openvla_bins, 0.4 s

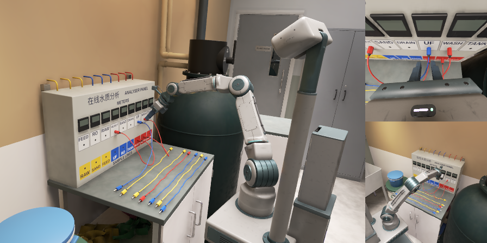R -189 -25 1399, -66 64 39, 28 -26 92, 25. Base. Camera 605, 7 -96 -28

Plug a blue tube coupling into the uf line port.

141 153 70 132 73 111 57 128 128 128
